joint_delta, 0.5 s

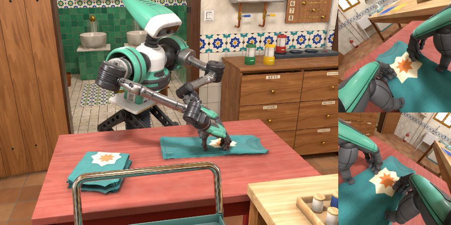R joints -54 118 47 90 143 -43 -48, 556 -258 32, -12 18 -98, 66 75 6, 56, tips 15 11 124, 21 83 126, 4 82 125, -12 83 122, -28 86 109. L joints 90 -5 -91 87 37 -97 117, 494 -170 30, 13 -17 -98, -92 -40 -5, 56, tips 15 -11 124, 21 -83 125, 4 -83 125, -13 -83 122, -28 -85 110. Torso joints 173. Base. Camera 1051 -1360 644, -50 78 -36, 84 53 -1

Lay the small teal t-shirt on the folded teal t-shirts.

R477505504491508512483501t500500500i500499500m500500500r500499500l500499500 L488499490493489510504501t500501500i500500500m500500500r500501500l500500500
